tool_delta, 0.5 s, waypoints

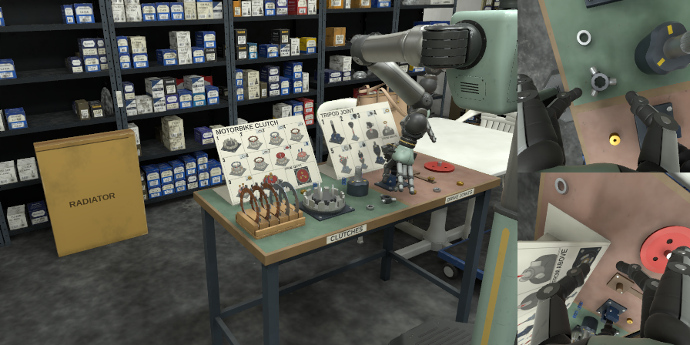R 685 544 1893, -18 98 9, 88 20 -43, 39, tips 0 -30 145, 23 99 133, 0 26 146, -23 101 131. L 475 606 1471, -32 94 -8, -23 1 97, 66, tips 0 43 145, 23 -101 131, 0 -41 147, -23 -101 131. Base. Camera 678, -1 35 94, 100 3 0

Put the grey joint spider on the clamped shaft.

R587502530517518429501t500501500i500504496m500502500r500502498 L496498505500500500501t500499500i500497498m500499500r500497498 B500499500
